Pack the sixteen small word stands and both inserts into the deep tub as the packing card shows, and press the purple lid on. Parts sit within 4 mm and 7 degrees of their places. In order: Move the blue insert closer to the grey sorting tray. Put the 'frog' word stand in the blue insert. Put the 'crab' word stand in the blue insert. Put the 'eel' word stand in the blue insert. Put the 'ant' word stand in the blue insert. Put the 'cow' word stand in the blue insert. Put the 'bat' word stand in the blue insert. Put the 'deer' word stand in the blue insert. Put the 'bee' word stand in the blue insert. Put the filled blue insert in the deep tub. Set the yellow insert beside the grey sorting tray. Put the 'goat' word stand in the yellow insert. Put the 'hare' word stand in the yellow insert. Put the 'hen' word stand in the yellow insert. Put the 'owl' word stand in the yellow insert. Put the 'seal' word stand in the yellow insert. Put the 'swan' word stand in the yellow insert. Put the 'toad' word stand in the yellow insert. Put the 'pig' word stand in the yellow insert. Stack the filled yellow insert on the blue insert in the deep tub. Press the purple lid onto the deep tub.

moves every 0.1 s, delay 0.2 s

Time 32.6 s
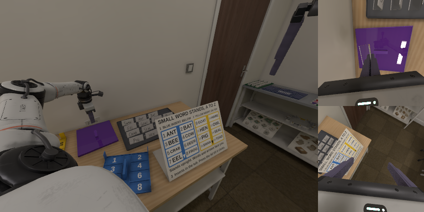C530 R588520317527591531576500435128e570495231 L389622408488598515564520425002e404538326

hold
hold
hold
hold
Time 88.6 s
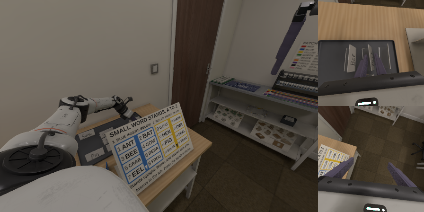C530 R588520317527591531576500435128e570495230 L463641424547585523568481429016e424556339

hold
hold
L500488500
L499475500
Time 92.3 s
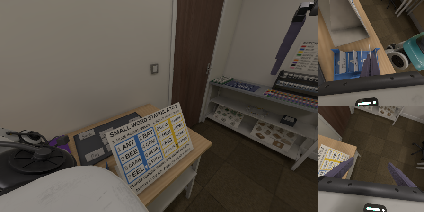C530 R588520317527591531576500435128e570495230 L436624305558580487532463413002e388508272

L499524500e496514519
L500526500
L500524500
L500518500
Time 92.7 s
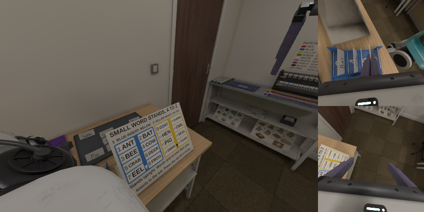C530 R588520317527591531576500435128e570495230 L436632305558580486531462413002e387513279

L499511500500500501522
L500505500
L500501500500500500500
hold
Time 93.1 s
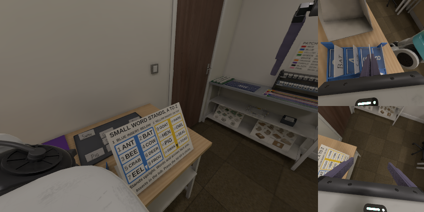C530 R588520317527591531576500435128e570495230 L436641305558580486531462413002e385520284

L499500500
hold
hold
hold
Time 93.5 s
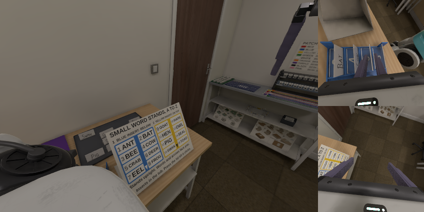C530 R588520317527591531576500435128e570495230 L436641305558580486531462413024e385520284

L493489502
L485478504
L479471506e507477488
L479469510e512473498
L487476526502499501500e512478509
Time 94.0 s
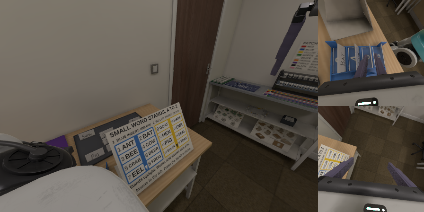C530 R588520317527591531576500435128e570495230 L433636306558580486531462413024e385516281

L496485542505497503500e508489514
L504494550506496503500
L508500553506496503500
L510502554506497504500
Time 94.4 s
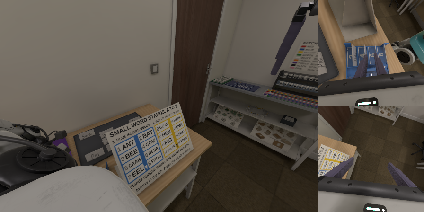C530 R588520317527591531576500435128e570495230 L427625320555583491535468412024e390507285

L510502555507496504500
L511502555507496504500
L510502554507496504500
L510503554507496504500
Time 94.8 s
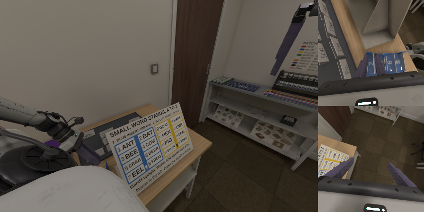C530 R588520317527591531576500435128e570495230 L431626341551586500540476411024e391510293

L510503554508496503500
L511502554508496503500
L511501554507496504500
L510502554507496504500
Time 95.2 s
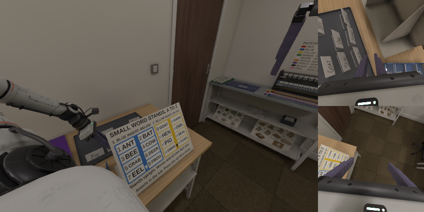C530 R588520317527591531576500435128e570495230 L436627368546588513546489412024e396516308

L510502554507495503500
L510502554508496503500
L510502554508496503500
L510501554508496503500
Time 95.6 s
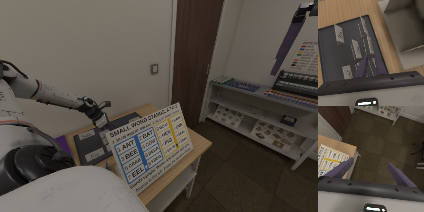C530 R588520317527591531576500435128e570495230 L440628389541588523551498414024e400521317

L511501555508496504500
L511501554507496504500
L510501551507496503500
L506501539506497502500
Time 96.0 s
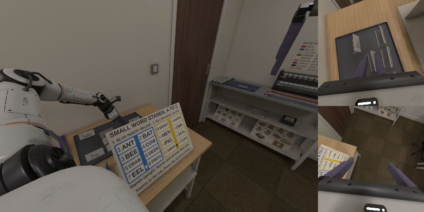C530 R588520317527591531576500435128e570495230 L445629413535587535556510418024e406532327

L504500526505498502500
L502499513
hold
L499500501
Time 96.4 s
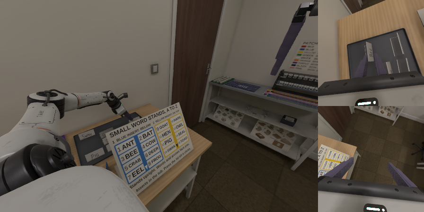C530 R588520317527591531576500435128e570495230 L447629430530585542559518421024e411549331

hold
hold
L503507503
L505514508
